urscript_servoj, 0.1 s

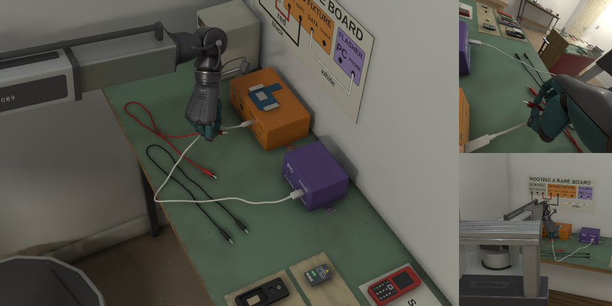R joints 14 82 203 -29 -103 141, 636 -257 908, 12 -13 -98, -89 -46 -5, 0, tips 17 37 104, 21 55 103, 7 33 70, -8 29 64, -17 31 57. Torso joints 702. Camera -9 -1044 1994, 44 50 -75, 74 -67 -1
servoj([0.2500, 1.4327, 0.203, -0.5098, -1.7901, 2.4547])
rq_move(255)
set_thumb([0.017, 0.037, 0.104])
set_index([0.021, 0.055, 0.103])
set_middle([0.007, 0.033, 0.070])
set_ring([-0.008, 0.029, 0.064])
set_little([-0.017, 0.031, 0.057])
set_torso([0.702])

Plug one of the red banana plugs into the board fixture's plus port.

servoj([0.2039, 1.4389, 0.191, -0.5323, -1.7249, 2.3621])
set_thumb([0.019, 0.043, 0.100])
set_index([0.021, 0.050, 0.100])
set_ring([-0.009, 0.029, 0.063])
set_little([-0.016, 0.031, 0.058])
